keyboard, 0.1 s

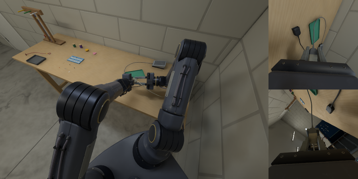R 16 555 494, -98 10 14, -1 79 -61, 29. L -20 569 513, 27 59 76, 0 -79 61, 27. Camera 690, 0 80 60, 100 0 0

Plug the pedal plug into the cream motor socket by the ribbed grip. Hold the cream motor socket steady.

R> x29 L> z25
